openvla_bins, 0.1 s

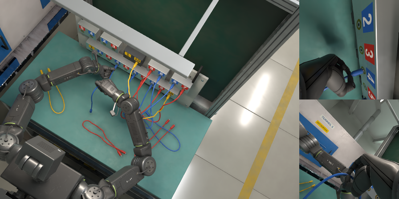R -254 -67 1540, -66 -20 73, -41 -72 -57, 0, tips 15 30 90, 16 44 92, 5 38 53, -8 36 47, -18 35 43. L -190 -160 1750, 93 2 37, 36 -21 -91, 0, tips 15 -31 91, 16 -45 92, 5 -38 52, -9 -36 47, -18 -35 42. Base. Camera 1710, 13 -37 -92

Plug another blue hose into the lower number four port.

128 128 128 128 128 128 1 128 128 128 128 128 128 128 128 128 128 128 128 128 128 128 130 128 128 128 128 128 0 129 127 126 128 129 126 128 128 129 128 128 128 128 128 128 128 128 128
